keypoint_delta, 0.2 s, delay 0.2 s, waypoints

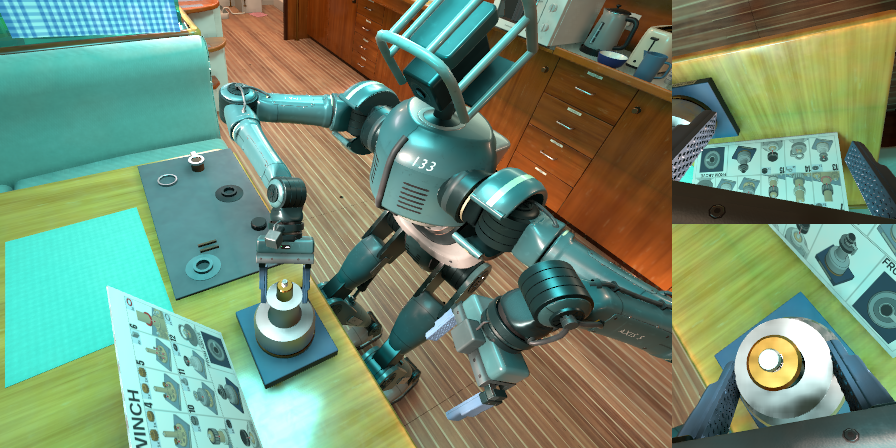R -50 620 440, 3 82 -58, -100 -1 -6, 70. L 209 519 249, -34 94 -1, 6 1 -100, 110. Base. Camera 772, 6 68 73, 100 -9 0

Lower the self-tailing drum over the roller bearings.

R500501500490499499510499500 L499499500501501500500501500 B500500500
